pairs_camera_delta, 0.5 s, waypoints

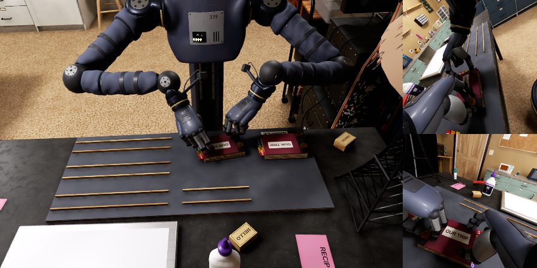R 20 28 973, 47 66 59, 15 59 -79, 47, tips 16 16 124, 23 78 125, 6 78 125, -10 40 66, -22 40 59. L 115 -4 1003, 5 73 68, 87 -36 33, 14, tips 13 -32 124, 25 -65 126, 6 -58 124, -9 -40 58, -22 -40 53. Base. Camera 1491, -4 -74 -68

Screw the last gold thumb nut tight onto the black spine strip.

R: position x=+0 y=+9 z=+7 rotation rx=-0.4 ry=-0.1 rz=+0.5 grip=+1 thumb thumb_x=-7 thumb_y=-2 thumb_z=+0 index index_x=+0 index_y=+0 index_z=+0 middle middle_x=+0 middle_y=+0 middle_z=+0 ring ring_x=+0 ring_y=+0 ring_z=+0 little little_x=+0 little_y=+0 little_z=+0 | L: position x=-1 y=+1 z=+0 rotation rx=-1.1 ry=-21.9 rz=-19.4 grip=+9 thumb thumb_x=+2 thumb_y=+4 thumb_z=+1 index index_x=-1 index_y=-1 index_z=-1 middle middle_x=+0 middle_y=-9 middle_z=+1 ring ring_x=+0 ring_y=+0 ring_z=+6 little little_x=+1 little_y=+1 little_z=+6 | base forward=+0 left=+0 turn_left=+0.0
